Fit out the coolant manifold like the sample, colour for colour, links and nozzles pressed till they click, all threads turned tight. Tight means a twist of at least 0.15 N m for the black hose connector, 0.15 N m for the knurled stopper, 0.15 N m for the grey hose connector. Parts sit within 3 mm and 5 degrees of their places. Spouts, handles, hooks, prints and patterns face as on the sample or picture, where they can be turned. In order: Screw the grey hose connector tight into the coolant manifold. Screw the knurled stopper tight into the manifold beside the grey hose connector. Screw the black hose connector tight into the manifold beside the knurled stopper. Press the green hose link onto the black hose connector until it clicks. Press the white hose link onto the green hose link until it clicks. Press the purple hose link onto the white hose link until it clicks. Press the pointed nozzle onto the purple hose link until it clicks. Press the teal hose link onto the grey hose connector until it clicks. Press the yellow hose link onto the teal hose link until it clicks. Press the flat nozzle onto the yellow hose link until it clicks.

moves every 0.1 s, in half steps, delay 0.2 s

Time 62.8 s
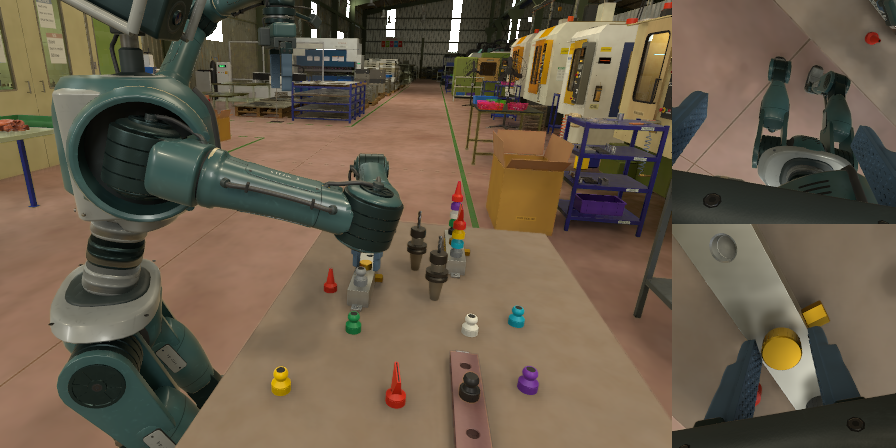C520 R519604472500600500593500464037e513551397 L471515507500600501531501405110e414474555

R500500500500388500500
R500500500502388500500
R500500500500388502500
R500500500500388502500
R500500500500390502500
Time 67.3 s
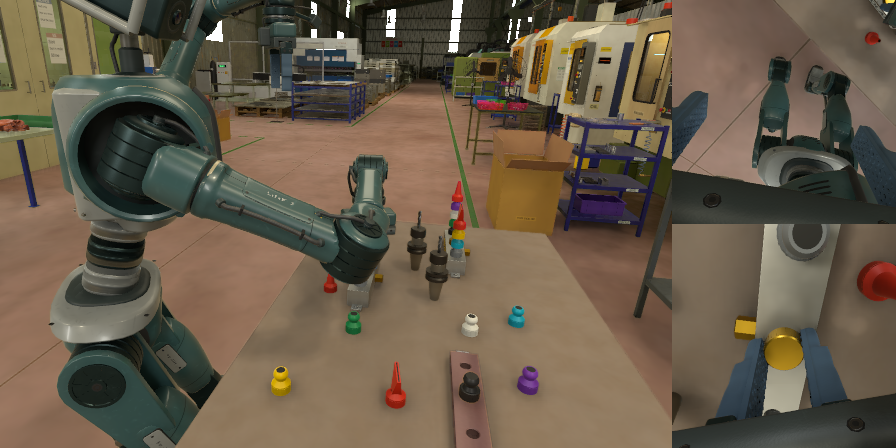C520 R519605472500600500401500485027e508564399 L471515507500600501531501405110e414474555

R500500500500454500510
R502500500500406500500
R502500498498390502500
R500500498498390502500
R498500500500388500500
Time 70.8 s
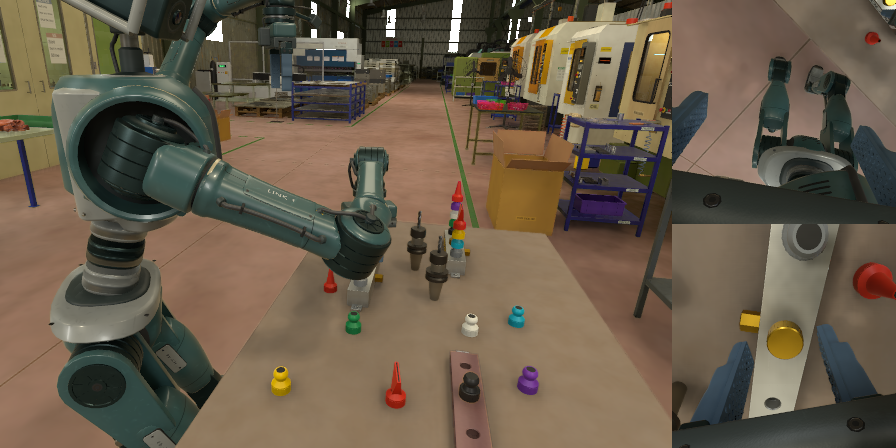C520 R520600472500600500402500480050e509562399 L471515507500600501531501405110e414474555

R526480421500422502500e512444416
R531492407500418502500e503454408
R533500401500418502500
R533504401500416502500
R533506401500416502500
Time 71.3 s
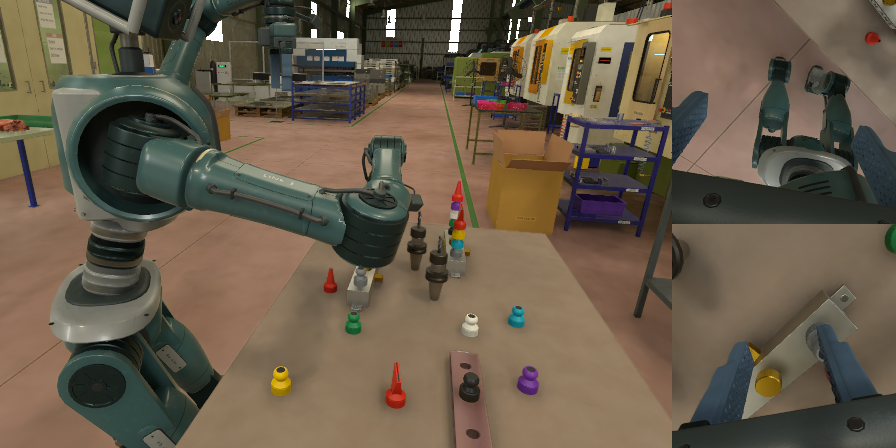C520 R526593453500600500435500424050e512550382 L471515507500600501531501405110e414474555

R533506403500416500500
R533504403500418500500
R531504403500416502500
R533504401500416502500
R533504401500418500500
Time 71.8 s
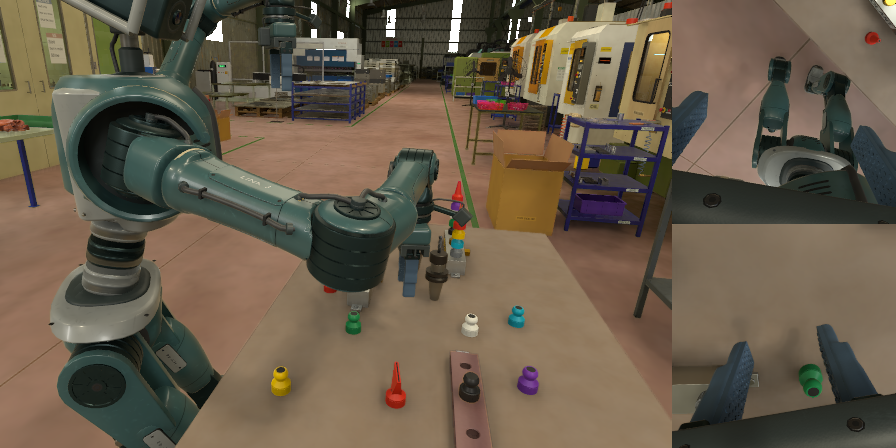C520 R535594426500600500508500400050e505546359 L471515507500600501531501405110e414474555

R533504403500416500500
R533506403500416500500
R533506403500418500500
R533504401500418500500
R531504407500422502500
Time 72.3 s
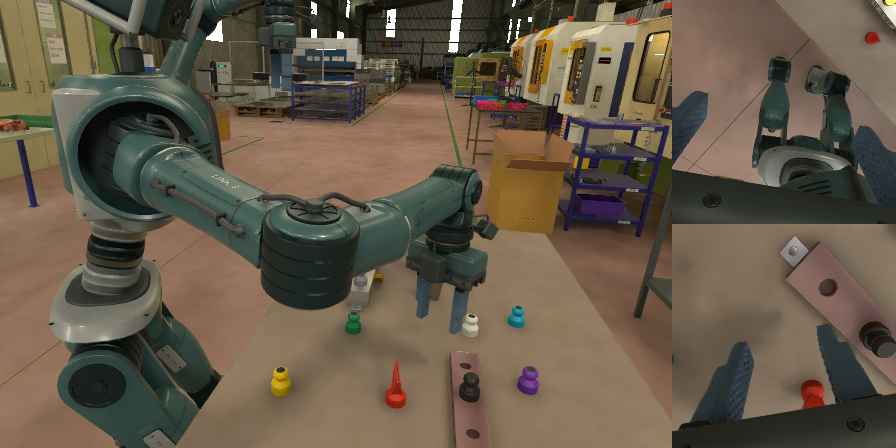C520 R544595399500600500575500434050e495543344 L471515507500600501531501405110e414474555

R524504425500438500500
R517502448500460500500
R509500474498480500500
hold
hold
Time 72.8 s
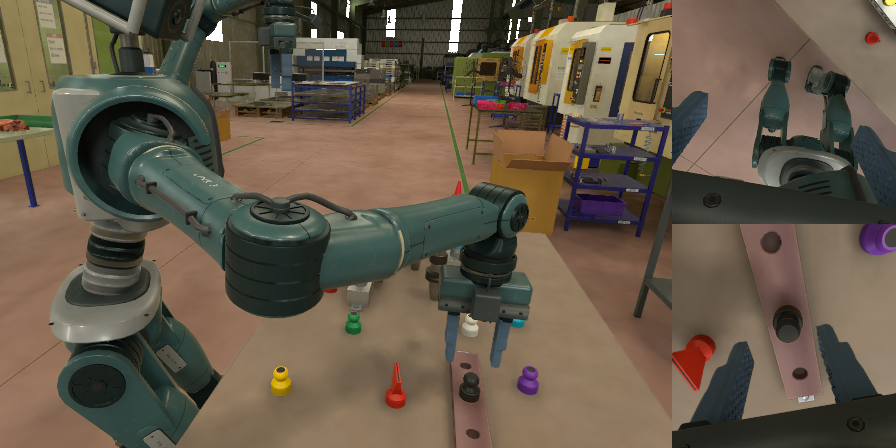C520 R551596380500600500599500483050e489540337 L471515507500600501531501405110e414474555

hold
R500500500
R500510500
R500528500
R500544500
R500556500
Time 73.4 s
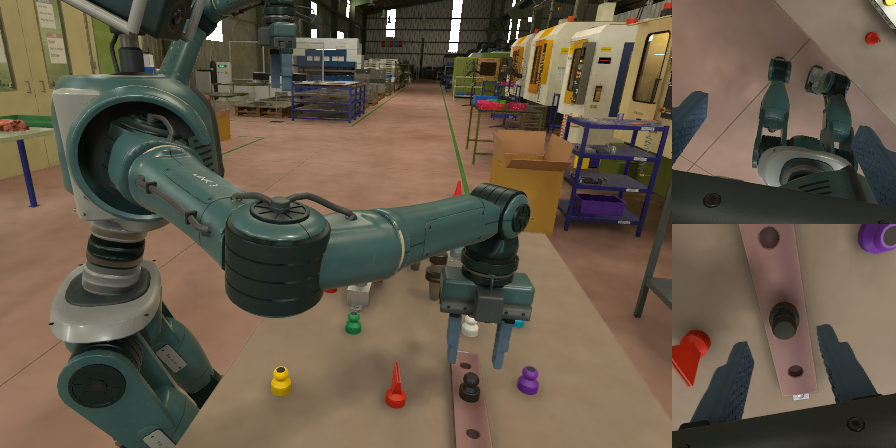C520 R551597379500600500599500484050e489541337 L471515507500600501531501405110e414474555

R500554500
R500540500
R500522500500500500460
R500508500500500500460
R500500500500500500460
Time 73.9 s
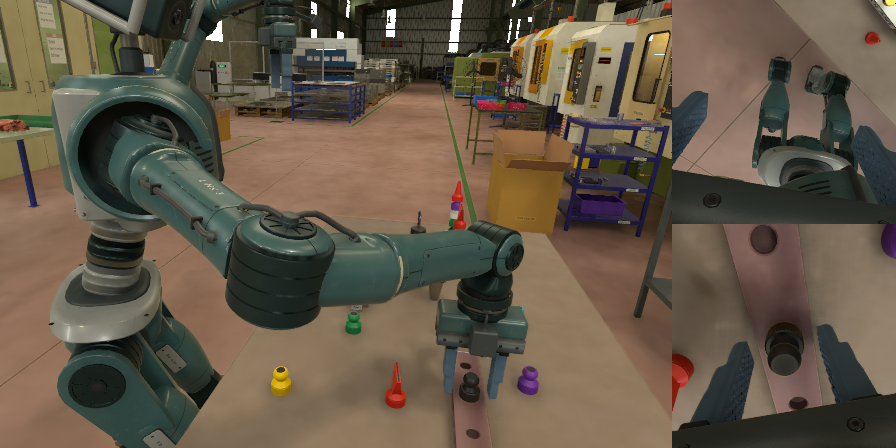C520 R551610379500600500599500484050e489544338 L471515507500600501531501405110e414474555

R500498500500500500460
hold
hold
hold
hold
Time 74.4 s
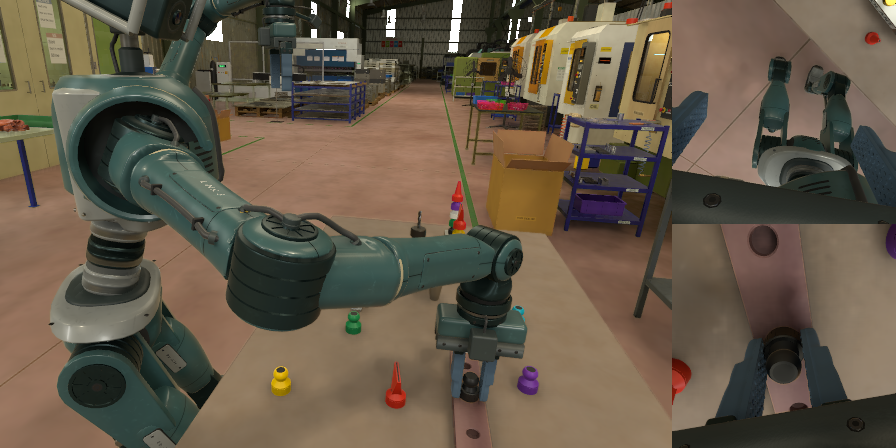C520 R551610379500600500599500484026e489544338 L471515507500600501531501405110e414474555

hold
R500484500
R500468506500496500500
R495460524502480500500
R489462548502462500500
R482470576500444500500
R477478593500432500500
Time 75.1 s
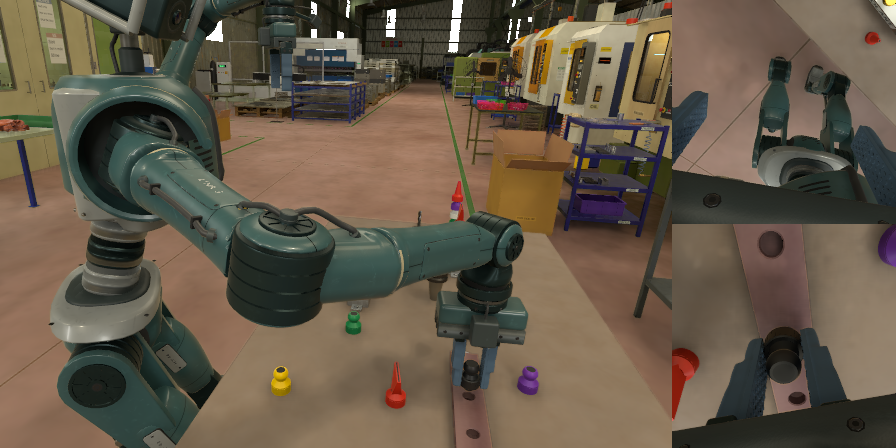C520 R550605381500600500599500490026e489543338 L471515507500600501531501405110e414474555

R475486603500424502500
R475488603500424502500
R473490603500424502500
R475490601502424500500
R475490603502424500500
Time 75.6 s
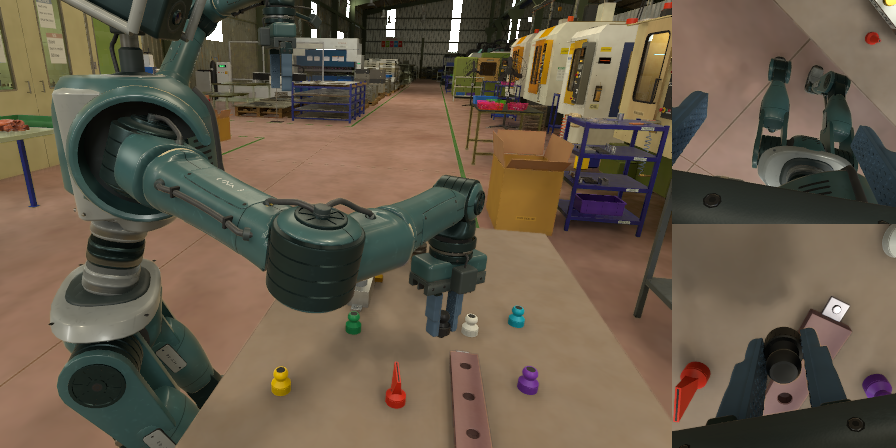C520 R544599406500600500586500551026e497545347 L471515507500600501531501405110e414474555

R475490603502424500500
R475490603500424500500e538496575
R475490601500424502500e534492577
R475490601500424502500
R475490603502424500500
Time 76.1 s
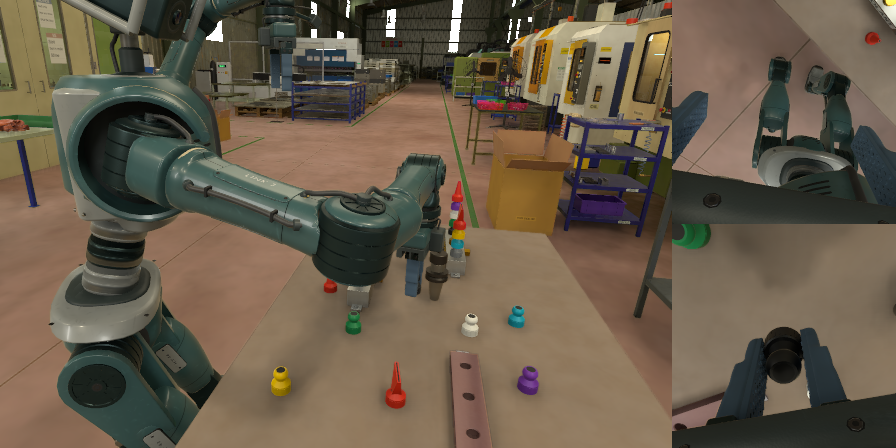C520 R537596434500600500531500595026e508546364 L471515507500600501531501405110e414474555

R475490603502422500500
R475490603502422500500
R475490603500424500500
R475490603500424500500
R475490601500426500500
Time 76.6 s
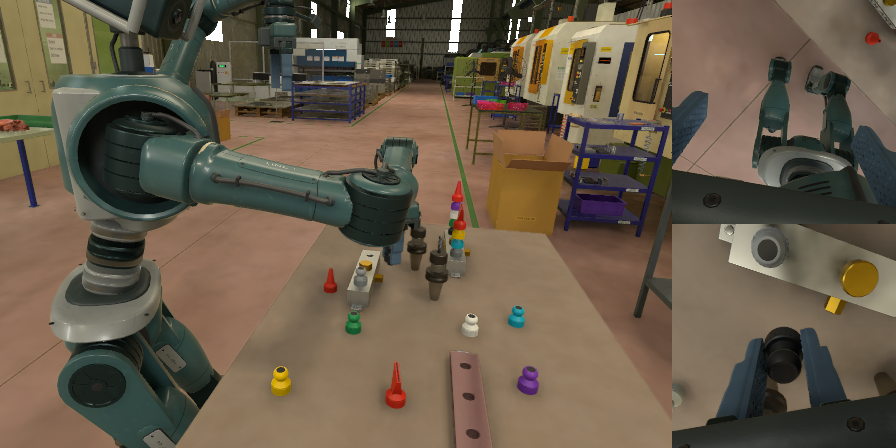C520 R530593461500600500460500592026e514544388 L471515507500600501531501405110e414474555

R477490597502430500500
R480492579502446500500
R486494556502466498500
R493496528500484498500
hold
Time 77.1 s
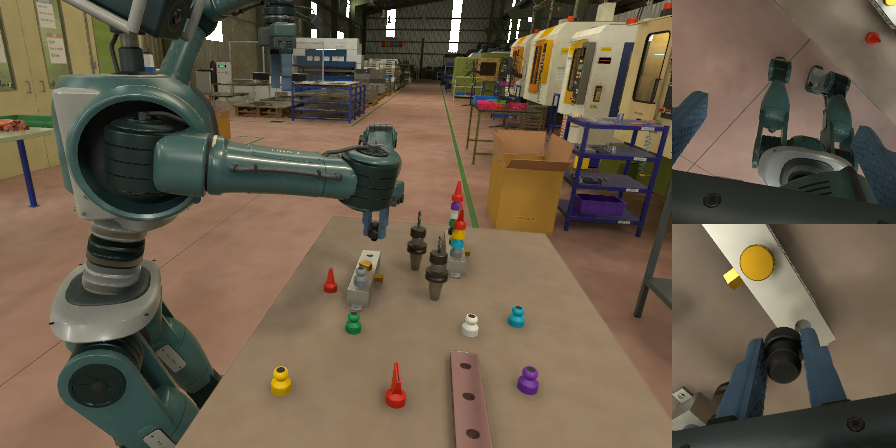C520 R524591487499600500413500550026e513541413 L471515507500600501531501405110e414474555

hold
hold
R500522498500498500504
R498542498500494500500
R498552498500492502500
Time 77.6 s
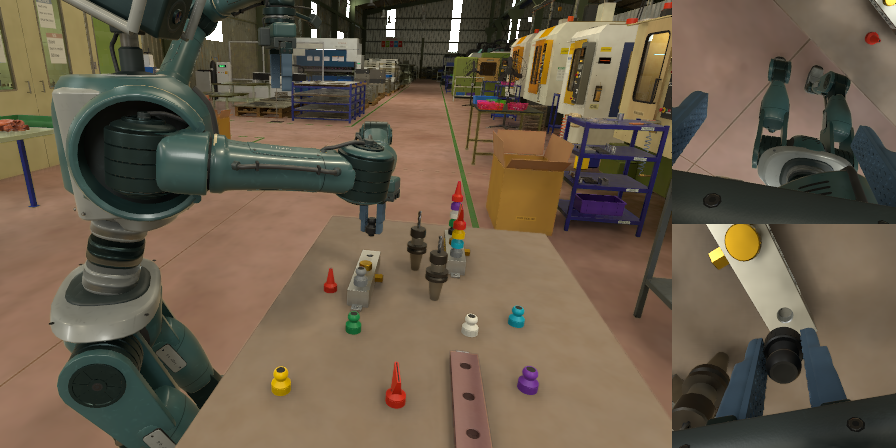C520 R523591491500600500410500543026e512540416 L471515507500600501531501405110e414474555

R500548500502492500500
R500538500500494500500
R498528500500502500500
R498516500500542500500
R500506498500586500500
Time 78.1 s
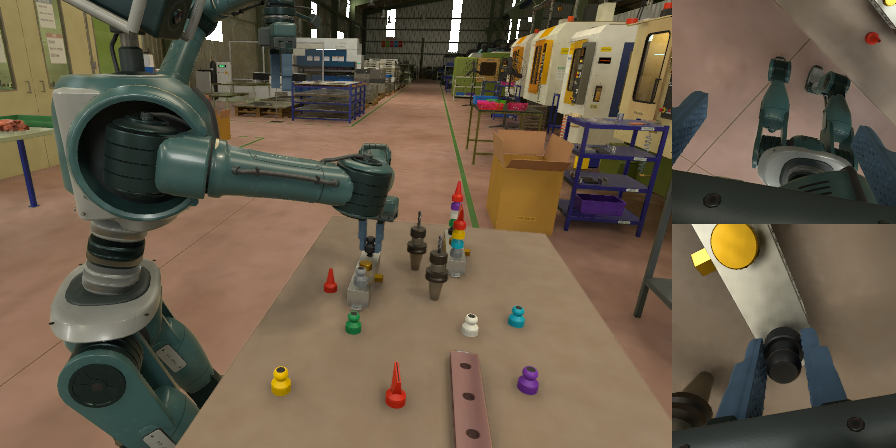C520 R523603491500600500408500538026e511546416 L471515507500600501531501405110e414474555

R498506500498608500500
R498506500498612500500
R498506500500614500500e496518502
R498506500500614500500
R498506500500612500500
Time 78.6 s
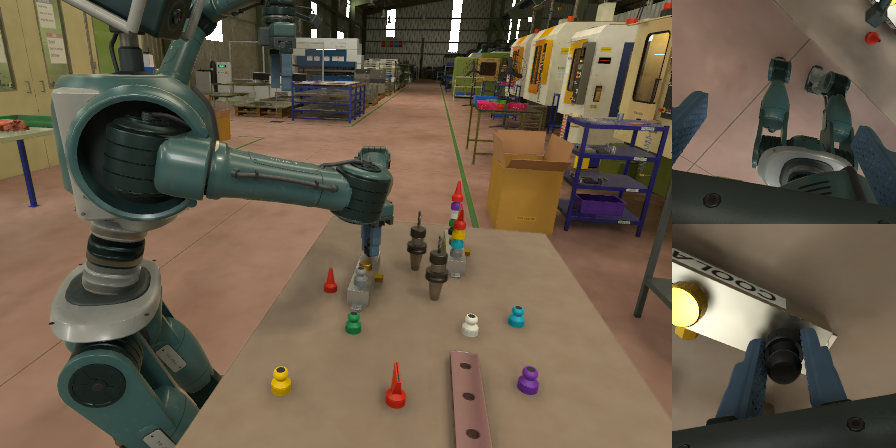C520 R523604491500600500466500594026e511548416 L471515507500600501531501405110e414474555

R500506500500612500500
R500506500500612500500
R500506500500614500500
R498506500500614498500e494520502
R498506500500614498500
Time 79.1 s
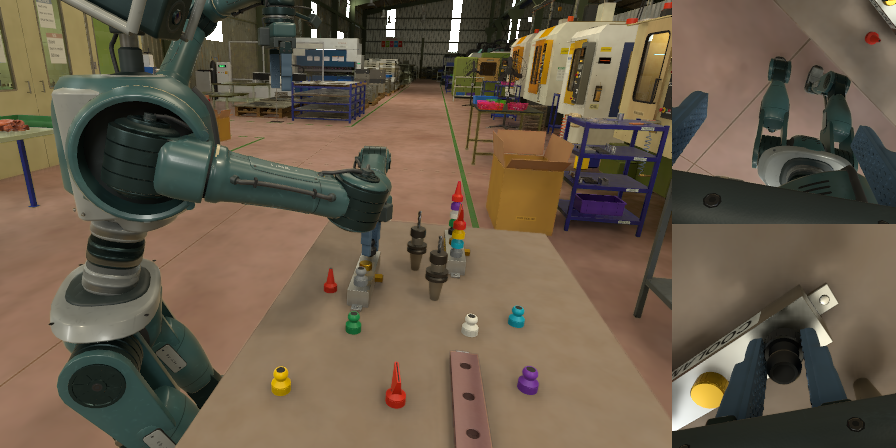C520 R523604491500600500564500577026e510551416 L471515507500600501531501405110e414474555

R498506500500612498500
R498506500500612498500
R498506500500614498500
R498506500498614498500
R498506500498612498500e490524506
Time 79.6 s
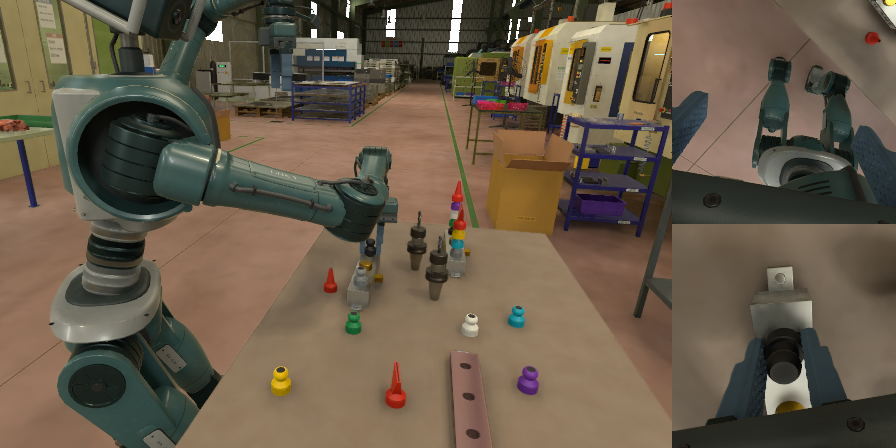C520 R523604491499600500599501484026e508555417 L471515507500600501531501405110e414474555

R498506500498614498500
R498504500498612498500
R498502500498614498500
R498500500498614498500
R498498500498612498500
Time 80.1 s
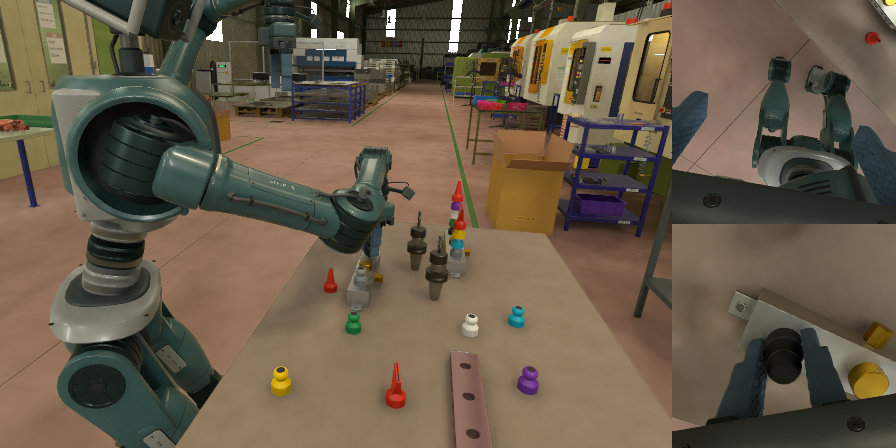C520 R523604491499600501536501407026e506560417 L471515507500600501531501405110e414474555

R496498500498612498500
R496496500498614498500e494506508
R496494500498612500500
R496492502498612500500
R496490502498612500500
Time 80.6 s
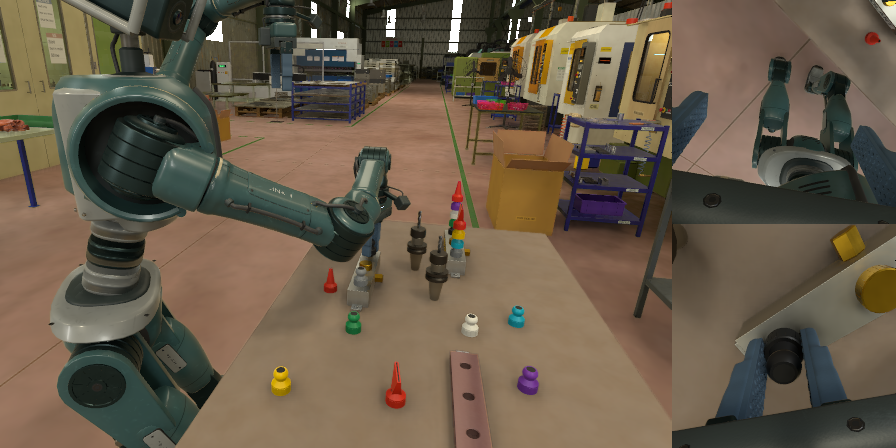C520 R523604491500600501437501423026e504564418 L471515507500600501531501405110e414474555

R496490502498604500500
R496488502498566500500
R496488502498524500500
hold
hold
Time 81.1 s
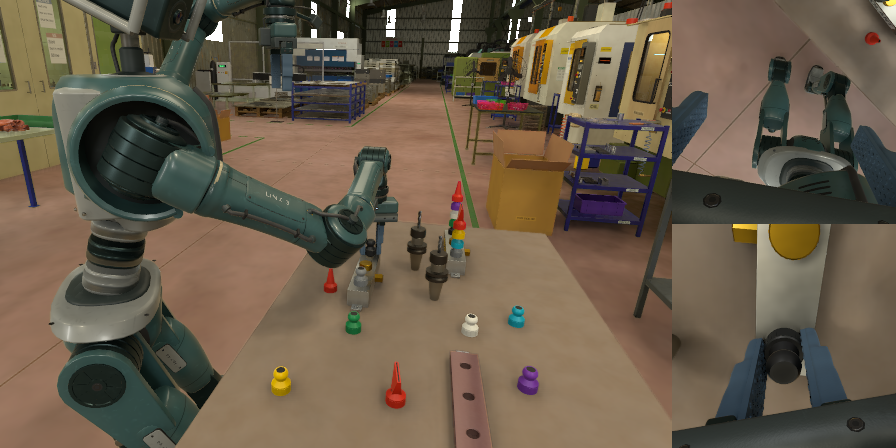C520 R523604490500600500400500492026e501568420 L471515507500600501531501405110e414474555

R496490502500454500510
R498492502500408502500
R500496500498390502500
R504504498498390500500
R502504498500388500500
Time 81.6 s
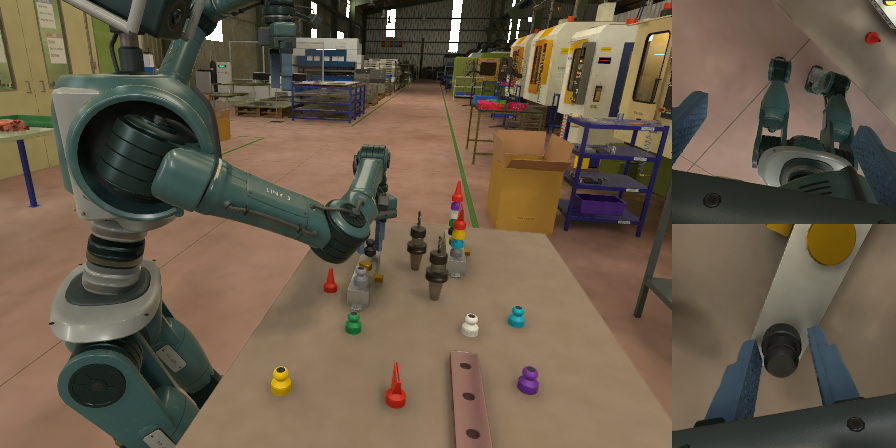C520 R523603491500600501413500451036e503566420 L471515507500600501531501405110e414474555

R502504498500388502500e508488494
R502504498500390502500
R502502500500390500500
R502500500500388500500
R500500500500388500500
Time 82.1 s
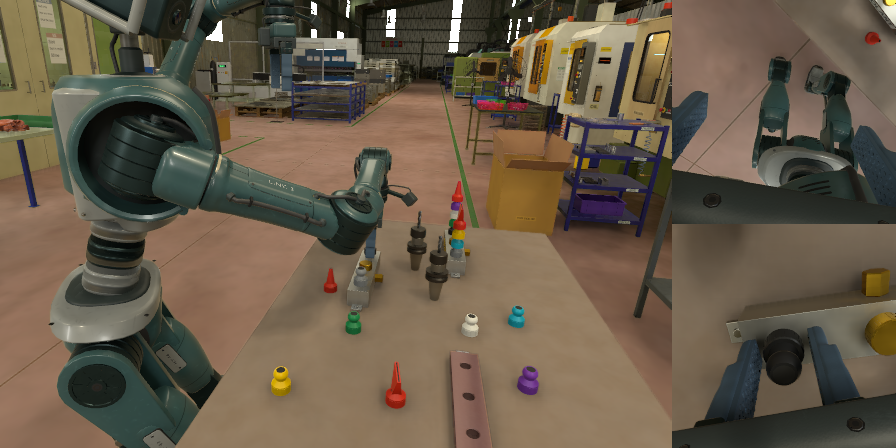C520 R523604491500600500498500400036e506561418 L471515507500600501531501405110e414474555

R500500500500390500500
R500500500500390502500
R500500498500388502500
R500500498500388500500
R500498500500388500500e504490500
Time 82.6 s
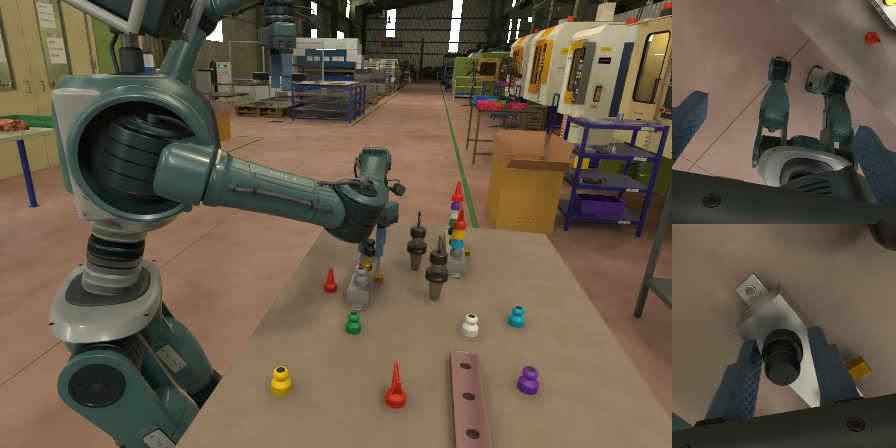C520 R523604491500600500585500448036e508556417 L471515507500600501531501405110e414474555

R500500500500388502500
R500500500500388502500
R502500500500390500500
R500500500500388500500
R500500500500388500500
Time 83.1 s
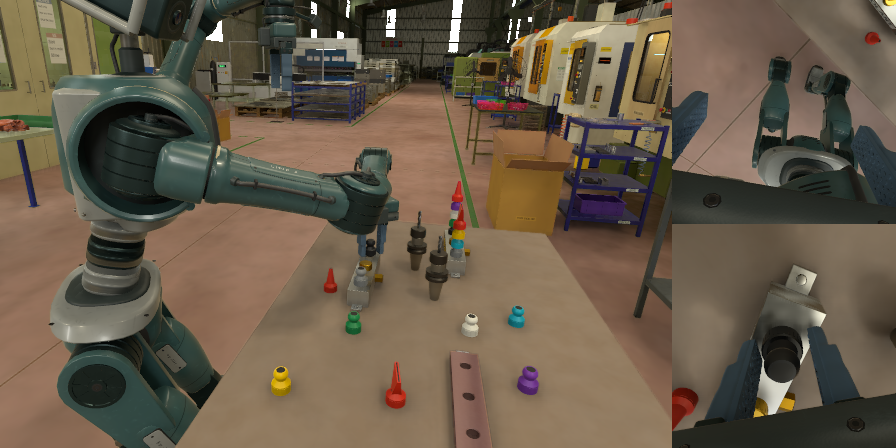C520 R523604490500600500588500547036e510552416 L471515507500600501531501405110e414474555

R500500500500390502500
R500500500498388502500
R500498500500388500500
R500500500500388500500e502494500
R500500500500388502500
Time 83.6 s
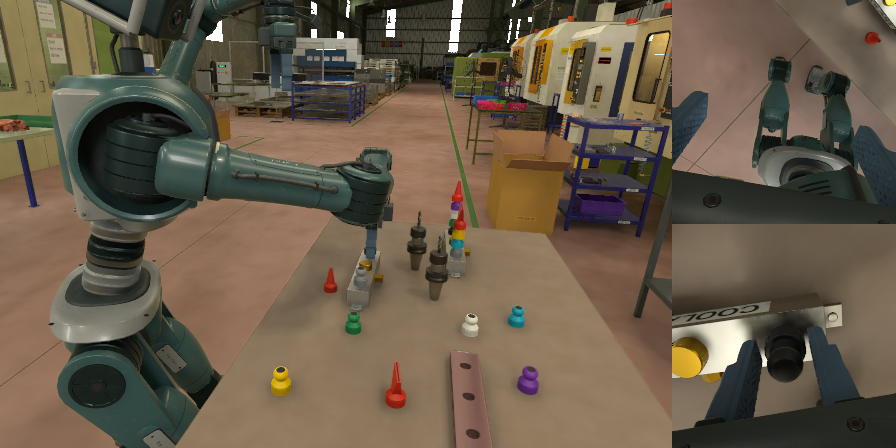C520 R523604491500600500503500600036e511548416 L471515507500600501531501405110e414474555

R500500500500388502494
R500500500500390500500
R500500500500404500494
R502500498500480500494
R502500498500564500500
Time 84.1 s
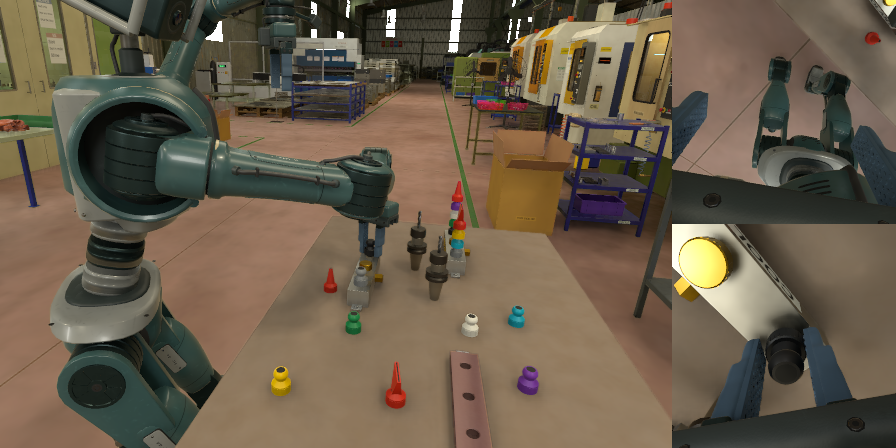C520 R523604491500600500416500554030e511546416 L471515507500600501531501405110e414474555

R504500498498604498494
R504500498498614498500e496514502
R504500498500616498500
R504500498498616498500
R504500498498616498500
